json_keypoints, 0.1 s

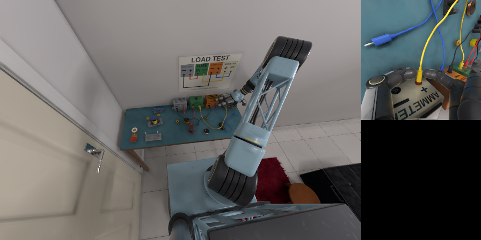R 645 -297 836, -4 55 -84, -5 83 55, 13, tips 0 -21 158, 30 122 159, 0 16 160, -30 122 160. Camera 12 195 1664, 55 -8 -83, -15 -99 0
{"arm": {"points": [649.4, -363.0, 935.9, 645.5, -311.3, 826.4, 644.0, -283.4, 844.7], "thumb": [0.0, -21.0, 158.0], "index": [30.3, 122.1, 159.5], "middle": [0.0, 15.7, 160.4], "ring": [-30.3, 121.7, 159.7]}}

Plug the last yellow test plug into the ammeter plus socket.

{"arm": {"points": [649.2, -362.6, 935.3, 645.3, -310.7, 825.9, 643.8, -283.2, 844.0], "thumb": [0.0, -19.6, 158.0], "index": [30.3, 123.7, 157.7], "middle": [0.0, 16.5, 160.4], "ring": [-30.3, 125.7, 155.8]}}
